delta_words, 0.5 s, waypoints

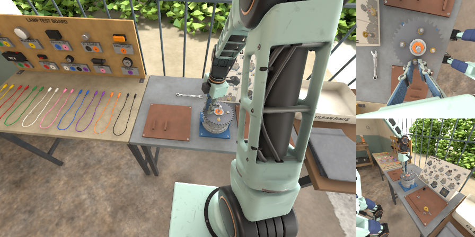R 148 576 462, 0 100 0, 32 0 -95, 18. Base. Camera 711, 0 82 57, 100 0 0

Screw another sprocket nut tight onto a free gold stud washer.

R right 3 near 2 ccw 36 B500500500
